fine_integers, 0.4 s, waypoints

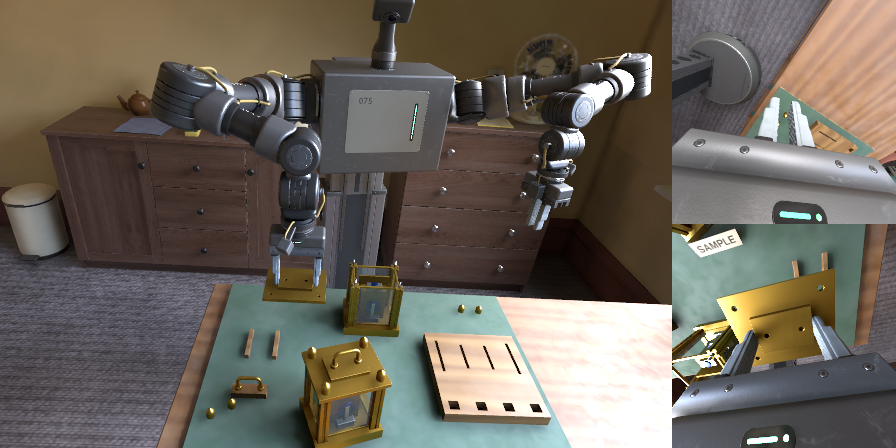R 461 -281 182, 0 0 -100, -21 -98 0, 72. L 380 340 238, 0 0 -100, 99 17 0, 14. Base. Camera 1220 -407 765, -84 22 -50, 22 97 7
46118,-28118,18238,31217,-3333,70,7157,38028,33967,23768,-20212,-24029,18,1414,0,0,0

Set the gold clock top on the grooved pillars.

43857,-13956,21667,31227,-3315,41,6165,38003,34030,23777,-20224,-24041,27,1414,-1,0,2
